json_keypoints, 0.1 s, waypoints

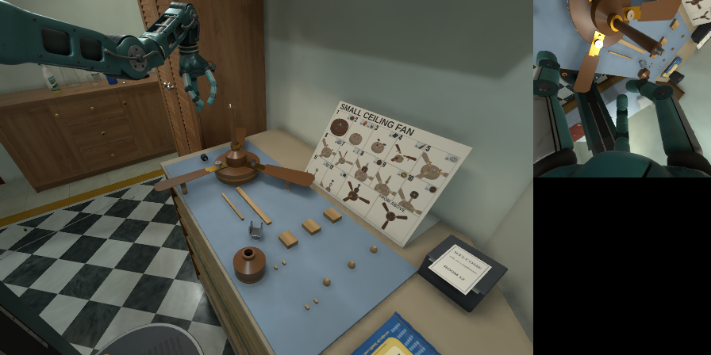R 538 283 296, -2 -55 -84, -4 -84 55, 71, tips 0 -100 146, 13 8 152, -14 8 153. Base. Camera 278 -506 566, 43 69 -58, 84 -54 -2
{"arm": {"points": [540.8, 348.3, 396.7, 540.3, 320.9, 271.3, 536.3, 244.5, 321.3], "thumb": [0.0, -100.1, 145.6], "index": [13.5, 7.8, 152.5], "middle": [-14.2, 8.2, 152.7]}, "base": [0.0, 0.0, 0.000]}

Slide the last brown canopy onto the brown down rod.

{"arm": {"points": [530.2, 319.0, 359.2, 540.4, 273.5, 239.6, 544.1, 205.8, 300.3], "index": [13.9, 8.0, 152.4], "middle": [-14.0, 7.9, 152.6]}, "base": [-0.6, 0.0, 0.000]}
